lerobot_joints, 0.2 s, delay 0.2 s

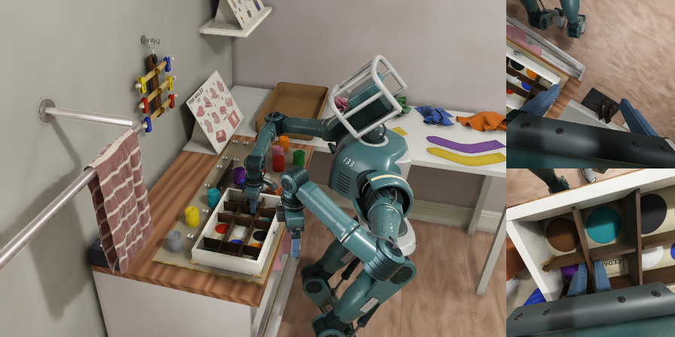R joints 80 39 -90 109 -99 87 -88, 416 -130 54, -1 0 -100, 36 93 0, 15. L joints 112 72 -82 115 -69 114 -132, 351 328 290, -1 -1 -100, 0 100 -1, 110. Torso joints 371. Base. Camera 561 1368 1210, -8 -84 -54, -100 9 0
{"right_j1.pos": 79.7, "right_j2.pos": 38.8, "right_j3.pos": -89.5, "right_j4.pos": 109.5, "right_j5.pos": -99.3, "right_j6.pos": 87.0, "right_j7.pos": -88.0, "right_grip.pos": 14, "left_j1.pos": 112.3, "left_j2.pos": 71.9, "left_j3.pos": -81.5, "left_j4.pos": 114.7, "left_j5.pos": -69.3, "left_j6.pos": 113.6, "left_j7.pos": -132.1, "left_grip.pos": 100, "t1.pos": 371.2, "forward.pos": 0.0, "left.pos": 0.0, "turn_left.pos": 0.0}

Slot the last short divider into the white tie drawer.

{"right_j1.pos": 81.5, "right_j2.pos": 39.1, "right_j3.pos": -88.1, "right_j4.pos": 110.1, "right_j5.pos": -97.0, "right_j6.pos": 89.0, "right_j7.pos": -87.3, "right_grip.pos": 14, "left_j1.pos": 112.3, "left_j2.pos": 71.9, "left_j3.pos": -81.5, "left_j4.pos": 114.8, "left_j5.pos": -69.3, "left_j6.pos": 113.6, "left_j7.pos": -132.1, "left_grip.pos": 100, "t1.pos": 371.3, "forward.pos": 0.0, "left.pos": 0.0, "turn_left.pos": 0.0}
